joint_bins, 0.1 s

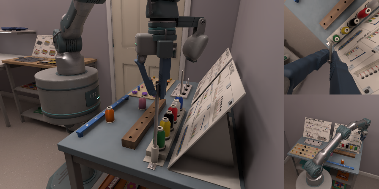R joints 34 53 49 0 77 31, 632 -409 230, 0 0 -100, 91 42 0, 9. Torso joints 236. Base. Camera 716 -834 395, -27 89 -37, 95 30 1

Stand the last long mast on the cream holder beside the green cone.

128 129 131 128 125 128 0 128 128 128 128
